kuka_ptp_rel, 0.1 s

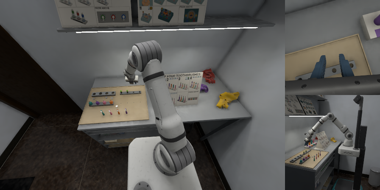R joints -21 42 97 -37 23 -116, 686 185 117, 43 -9 -90, -19 -98 1, 30. Torso joints 583. Base. Camera 0 145 759, 63 -4 -77, -7 -100 0

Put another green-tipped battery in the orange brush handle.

PTP_REL {A1 -1.85, A2 -0.12, A3 0.76, A4 -1.30, A5 -0.37, A6 2.18}
